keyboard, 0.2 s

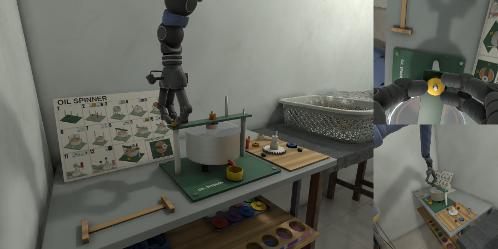R -43 167 663, 0 100 -1, -53 1 85, 18, tips 0 -23 158, 15 17 160, -15 18 160. Base. Camera 353, -1 25 97, 100 4 0

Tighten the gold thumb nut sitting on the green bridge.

> e11 x15 thumb 0 3 -1 index 0 -2 -1 middle 0 -2 -1
